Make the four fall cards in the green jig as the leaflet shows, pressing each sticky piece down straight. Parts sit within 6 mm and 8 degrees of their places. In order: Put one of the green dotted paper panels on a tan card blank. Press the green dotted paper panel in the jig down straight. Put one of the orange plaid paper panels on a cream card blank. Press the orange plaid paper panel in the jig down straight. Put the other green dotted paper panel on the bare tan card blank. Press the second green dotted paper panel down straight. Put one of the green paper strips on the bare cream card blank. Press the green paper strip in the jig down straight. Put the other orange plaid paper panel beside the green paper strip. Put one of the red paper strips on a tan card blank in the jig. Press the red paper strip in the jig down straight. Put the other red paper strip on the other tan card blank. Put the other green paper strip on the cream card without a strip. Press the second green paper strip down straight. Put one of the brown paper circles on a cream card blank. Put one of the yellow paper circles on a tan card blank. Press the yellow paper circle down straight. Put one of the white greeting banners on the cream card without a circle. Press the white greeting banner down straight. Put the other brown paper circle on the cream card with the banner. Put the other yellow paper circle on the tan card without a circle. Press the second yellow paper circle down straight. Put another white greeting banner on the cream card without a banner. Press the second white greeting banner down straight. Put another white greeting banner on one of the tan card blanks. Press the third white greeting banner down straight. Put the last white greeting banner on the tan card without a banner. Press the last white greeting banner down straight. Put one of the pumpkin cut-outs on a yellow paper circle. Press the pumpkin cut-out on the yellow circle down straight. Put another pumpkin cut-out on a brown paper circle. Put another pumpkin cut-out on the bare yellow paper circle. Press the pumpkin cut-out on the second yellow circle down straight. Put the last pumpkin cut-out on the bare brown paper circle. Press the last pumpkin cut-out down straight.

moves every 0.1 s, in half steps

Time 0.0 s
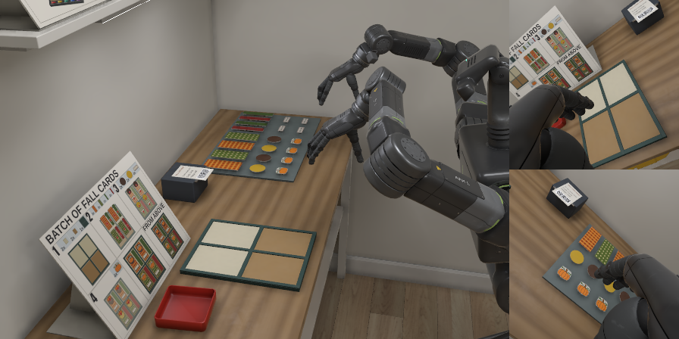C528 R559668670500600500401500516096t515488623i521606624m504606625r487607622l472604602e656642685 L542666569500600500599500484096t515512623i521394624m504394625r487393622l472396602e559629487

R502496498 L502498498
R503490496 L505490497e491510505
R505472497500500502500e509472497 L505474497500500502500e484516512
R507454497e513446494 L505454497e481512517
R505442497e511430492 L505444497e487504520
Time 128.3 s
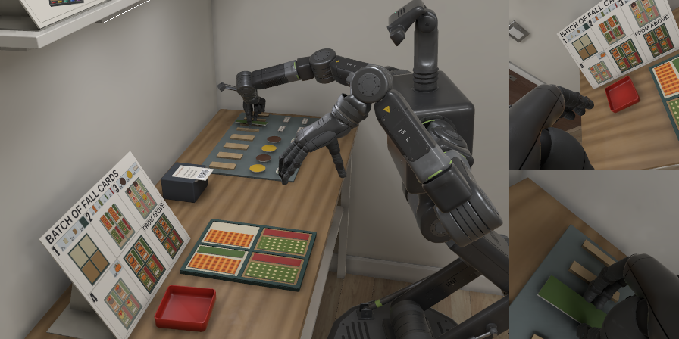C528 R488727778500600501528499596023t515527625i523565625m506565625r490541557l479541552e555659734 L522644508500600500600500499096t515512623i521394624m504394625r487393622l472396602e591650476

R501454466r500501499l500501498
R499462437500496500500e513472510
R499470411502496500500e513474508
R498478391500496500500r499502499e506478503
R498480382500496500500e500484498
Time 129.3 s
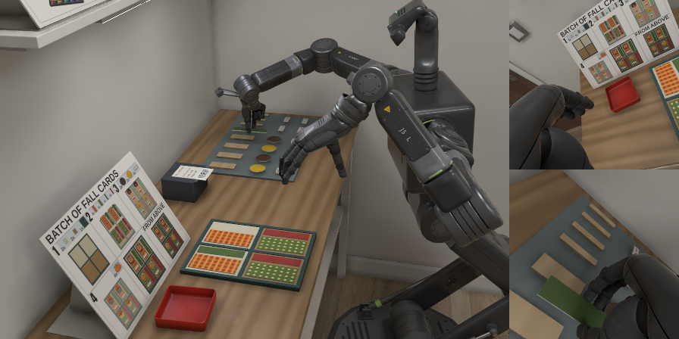C528 R487716729499600501520499598023t515527625i523565625m506565625r490543556l478542550e554650733 L522644508500600500600500499096t515512623i521394624m504394625r487393622l472396602e591650476

R498492378500494498500
R498496378498494498500
R498498378498494500500e453494452
R498498380e451490446
R500498379498494500500e449478436
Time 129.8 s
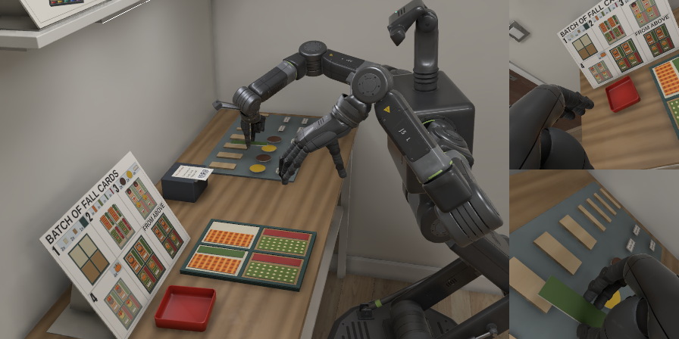C528 R486715702500600502515498599023t515527625i523565625m506565625r490543556l478542550e543649722 L522644508500600500600500499096t515512623i521394624m504394625r487393622l472396602e591650476

R500500379498494500500e448478427
R498498378500494500500e450472418
R498502378500496500500e452482414
R498500380498494500500e457484411
R500502381498494500500e462486405
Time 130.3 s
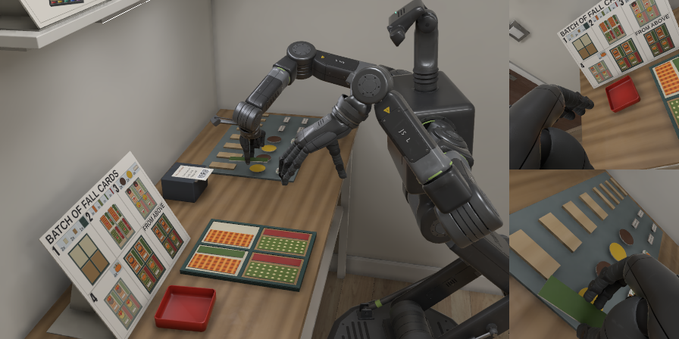C528 R485716668500600501510499599023t515527625i523565625m506565625r490543556l478542550e531644702 L522644508500600500600500499096t515512623i521394624m504394625r487393622l472396602e591651476

R500502381498494500500e466490402
R500502381500494500500
R500504381500494500500
R500506381498494500500
R500506381498494500500
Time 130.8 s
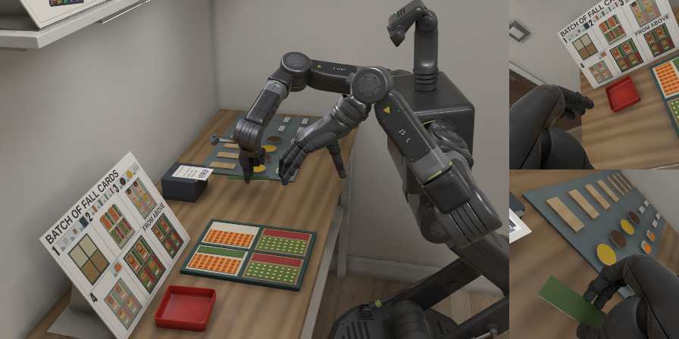C528 R485717638500600501506499600023t515527625i523565625m506565625r490543556l478542550e524645677 L522644508500600500600500499096t515512623i521394624m504394625r487393622l472396602e591651476

R500506383
R499506387500494502500e499546399
R500506403e503556413
R501504429e506550434
R500502458e506532458
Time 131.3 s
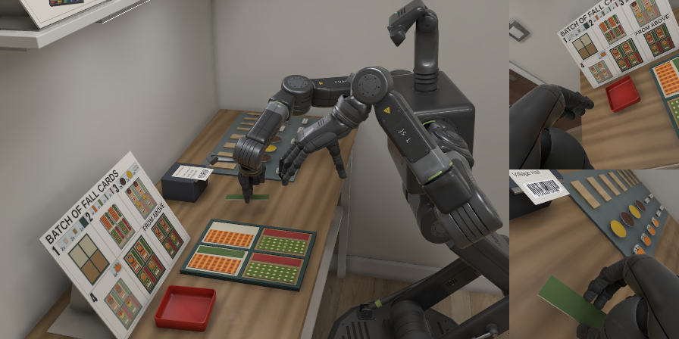C528 R485719614500600502503498600023t515527625i523565625m506565625r490543556l478542550e523656654 L522644508500600500600500499096t515512623i521394624m504394625r487393622l472396602e591650476

hold
hold
R502498502500498500500
hold
hold
